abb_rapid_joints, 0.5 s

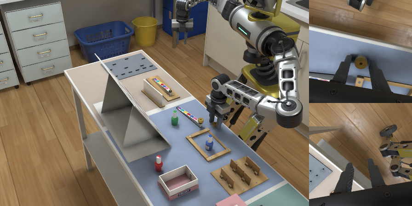R joints 109 94 -104 138 -87 94 -29, 269 -337 127, 0 0 -100, -95 31 0, 30. L joints 58 62 -76 131 -111 88 80, 313 219 14, 0 0 -100, -21 98 0, 38. Torso joints 371. Base. Camera 864 1187 950, -22 -76 -61, -96 28 -1
T_ROB_R: MoveAbsJ [108.6,94.3,-103.9,137.6,-87.3,94.4,-28.6], vmax, fine, tool0;
T_ROB_R: g_MoveTo 29.9;
T_ROB_L: MoveAbsJ [57.6,62.3,-76.3,131.0,-111.3,88.0,79.5], vmax, fine, tool0;
T_ROB_L: g_MoveTo 37.8;
Set_torso [370.6];
Set_base [0.0,0.0,0.0];

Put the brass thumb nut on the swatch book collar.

T_ROB_L: MoveAbsJ [58.6,62.6,-75.4,131.7,-109.7,89.1,79.7], vmax, fine, tool0;
T_ROB_L: g_MoveTo 0.0;
